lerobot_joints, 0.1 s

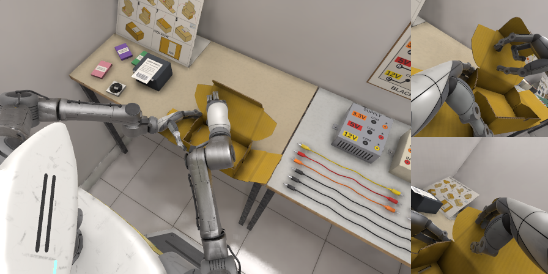R joints 11 -1 -38 108 -9 -39 14, 601 90 930, 55 38 -74, 61 42 67, 42, tips 14 21 134, 26 81 135, 7 78 134, -11 43 72. L joints 23 58 -55 111 141 4 -9, 530 118 838, 4 -95 -30, -100 -4 1, 104, tips 8 21 127, 26 -124 126, 7 -124 128, -11 -125 125. Torso joints 755. Base. Camera 122 -209 1751, 40 28 -88, 55 -84 -2
{"right_j1.pos": 11.1, "right_j2.pos": -1.0, "right_j3.pos": -38.3, "right_j4.pos": 108.4, "right_j5.pos": -9.2, "right_j6.pos": -39.1, "right_j7.pos": 14.3, "right_grip.pos": 41, "right_thumb_x.pos": 13.7, "right_thumb_y.pos": 20.7, "right_thumb_z.pos": 134.0, "right_index_x.pos": 25.6, "right_index_y.pos": 80.8, "right_index_z.pos": 135.1, "right_middle_x.pos": 7.0, "right_middle_y.pos": 77.5, "right_middle_z.pos": 133.9, "right_ring_x.pos": -10.8, "right_ring_y.pos": 43.1, "right_ring_z.pos": 71.5, "left_j1.pos": 22.8, "left_j2.pos": 57.7, "left_j3.pos": -55.4, "left_j4.pos": 111.2, "left_j5.pos": 141.1, "left_j6.pos": 4.2, "left_j7.pos": -9.0, "left_grip.pos": 100, "left_thumb_x.pos": 7.6, "left_thumb_y.pos": 20.9, "left_thumb_z.pos": 126.8, "left_index_x.pos": 25.6, "left_index_y.pos": -123.9, "left_index_z.pos": 126.3, "left_middle_x.pos": 6.8, "left_middle_y.pos": -124.2, "left_middle_z.pos": 128.0, "left_ring_x.pos": -10.6, "left_ring_y.pos": -124.5, "left_ring_z.pos": 124.6, "t1.pos": 755.1, "forward.pos": 0.0, "left.pos": 0.0, "turn_left.pos": 0.0}

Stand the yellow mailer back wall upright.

{"right_j1.pos": 11.3, "right_j2.pos": -0.6, "right_j3.pos": -38.4, "right_j4.pos": 108.8, "right_j5.pos": -8.5, "right_j6.pos": -40.1, "right_j7.pos": 14.3, "right_grip.pos": 43, "right_thumb_x.pos": 13.8, "right_thumb_y.pos": 20.6, "right_thumb_z.pos": 134.0, "right_index_x.pos": 25.7, "right_index_y.pos": 80.6, "right_index_z.pos": 135.1, "right_middle_x.pos": 7.0, "right_middle_y.pos": 83.2, "right_middle_z.pos": 136.0, "right_ring_x.pos": -10.8, "right_ring_y.pos": 43.1, "right_ring_z.pos": 71.6, "left_j1.pos": 22.2, "left_j2.pos": 57.5, "left_j3.pos": -54.8, "left_j4.pos": 111.3, "left_j5.pos": 140.6, "left_j6.pos": 3.9, "left_j7.pos": -9.2, "left_grip.pos": 100, "left_thumb_x.pos": -2.4, "left_thumb_y.pos": -11.1, "left_thumb_z.pos": 132.8, "left_index_x.pos": 25.6, "left_index_y.pos": -111.8, "left_index_z.pos": 130.3, "left_middle_x.pos": 6.6, "left_middle_y.pos": -111.7, "left_middle_z.pos": 130.5, "left_ring_x.pos": -10.3, "left_ring_y.pos": -112.6, "left_ring_z.pos": 128.4, "t1.pos": 754.9, "forward.pos": 0.1, "left.pos": -0.1, "turn_left.pos": 0.0}
